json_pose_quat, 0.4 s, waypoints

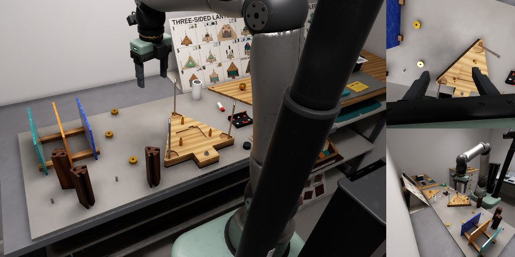R 491 90 234, 0 0 -100, 33 -95 0, 76. Base. Camera -210 366 660, 66 -40 -63, -48 -88 6
{"arm": {"position": [0.491, 0.090, 0.234], "rotation": [0.002, -0.986, -0.165, 0.000], "gripper": 0.076}, "base": [0.000, 0.000, 0.000]}

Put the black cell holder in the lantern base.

{"arm": {"position": [0.471, -0.039, 0.177], "rotation": [0.000, -0.923, -0.386, 0.002]}}
